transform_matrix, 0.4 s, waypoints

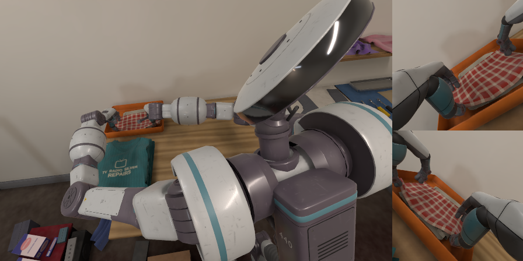R 881 229 832, 26 0 -96, 96 5 26, 50, tips 21 22 154, 30 93 154, 6 93 155. L 935 445 833, 24 -7 -97, -93 28 -25, 50, tips 22 -23 153, 30 -93 154, 6 -93 155. Base. Camera -118 256 1660, 68 -21 -71, -35 -93 -6
right matrix: -0.045 0.964 0.263 0.881 0.999 0.047 -0.002 0.229 -0.015 0.263 -0.965 0.832; gripper: 0.050; thumb: 0.021 0.022 0.154; index: 0.030 0.093 0.154; middle: 0.006 0.093 0.155
left matrix: -0.285 -0.927 0.243 0.935 -0.958 0.277 -0.067 0.445 -0.005 -0.252 -0.968 0.833; gripper: 0.050; thumb: 0.022 -0.023 0.153; index: 0.030 -0.093 0.154; middle: 0.006 -0.093 0.155
base: 0.000 0.000 0.000

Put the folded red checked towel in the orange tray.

right matrix: -0.038 0.976 0.215 0.867 0.999 0.039 -0.002 0.232 -0.010 0.215 -0.977 0.851; middle: 0.006 0.094 0.154
left matrix: -0.287 -0.937 0.201 0.922 -0.958 0.282 -0.053 0.448 -0.007 -0.207 -0.978 0.851; thumb: 0.022 -0.022 0.153; index: 0.029 -0.093 0.155
